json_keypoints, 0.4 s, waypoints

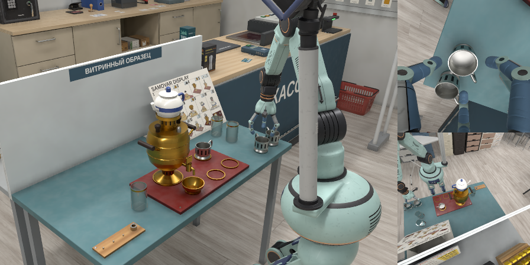R 319 -237 91, 0 1 -100, 100 -4 0, 81, tips 0 -48 146, 42 24 146, -42 24 146. Base. Camera -483 1224 879, 56 -70 -44, -77 -64 3
{"arm": {"points": [318.9, -238.9, 210.5, 268.8, -235.6, 90.4, 369.8, -239.3, 90.7], "thumb": [0.0, -48.4, 146.2], "index": [41.8, 24.1, 146.2], "middle": [-42.5, 24.4, 146.0]}, "base": [0.0, 0.0, 0.000]}

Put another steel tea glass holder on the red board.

{"arm": {"points": [317.8, -239.2, 201.2, 267.3, -237.6, 81.1, 368.6, -240.1, 81.3], "thumb": [0.0, -48.5, 146.2], "index": [42.1, 24.2, 146.2], "middle": [-42.8, 24.6, 146.1]}}
